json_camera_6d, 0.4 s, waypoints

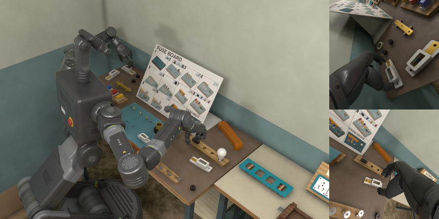R 131 139 1611, -1 78 62, 78 -38 50, 39, tips 15 20 124, 23 74 125, 7 74 125, -10 40 66, -21 39 59. L -254 -306 2351, 18 65 74, -70 -44 56, 73, tips 15 -3 125, 24 -90 125, 6 -91 125, -10 -40 66, -21 -39 60. Base. Camera 1272, 1 -79 -62
{"right": {"position": [0.131, 0.139, 1.611], "rotation": [-0.631, -0.489, 0.603, 0.776, -0.384, 0.501], "gripper": 0.039, "thumb": [0.015, 0.020, 0.124], "index": [0.023, 0.074, 0.125], "middle": [0.007, 0.074, 0.125], "ring": [-0.010, 0.040, 0.066], "little": [-0.021, 0.039, 0.059]}, "left": {"position": [-0.254, -0.306, 2.351], "rotation": [-0.691, 0.616, -0.378, -0.700, -0.441, 0.561], "gripper": 0.073, "thumb": [0.015, -0.003, 0.125], "index": [0.024, -0.090, 0.125], "middle": [0.006, -0.091, 0.125], "ring": [-0.010, -0.040, 0.066], "little": [-0.021, -0.039, 0.060]}, "base": [0.000, 0.000, 0.000]}

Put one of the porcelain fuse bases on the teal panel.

{"right": {"position": [0.138, 0.140, 1.607], "rotation": [-0.550, -0.520, 0.654, 0.835, -0.330, 0.440], "gripper": 0.040, "thumb": [0.015, 0.019, 0.124], "index": [0.023, 0.074, 0.125], "middle": [0.007, 0.074, 0.125], "ring": [-0.010, 0.040, 0.066], "little": [-0.021, 0.039, 0.059]}, "left": {"position": [-0.254, -0.306, 2.352], "rotation": [-0.691, 0.616, -0.378, -0.700, -0.441, 0.561], "gripper": 0.073, "thumb": [0.015, -0.003, 0.125], "index": [0.024, -0.090, 0.125], "middle": [0.006, -0.090, 0.125], "ring": [-0.010, -0.041, 0.066], "little": [-0.021, -0.039, 0.060]}, "base": [0.000, 0.000, 0.000]}
